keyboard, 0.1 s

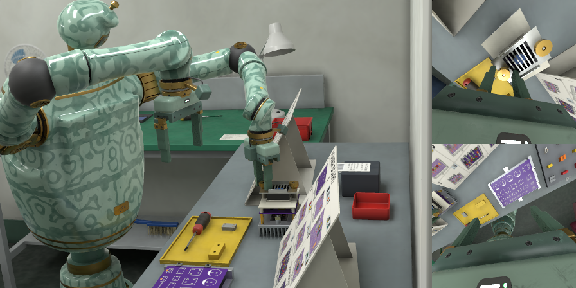R -107 409 1357, 0 100 0, -54 0 -84, 110. L 79 627 1688, 0 100 1, 46 1 -89, 35. Base. Camera 754, -2 29 96, 100 8 0

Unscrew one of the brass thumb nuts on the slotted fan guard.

L> e13
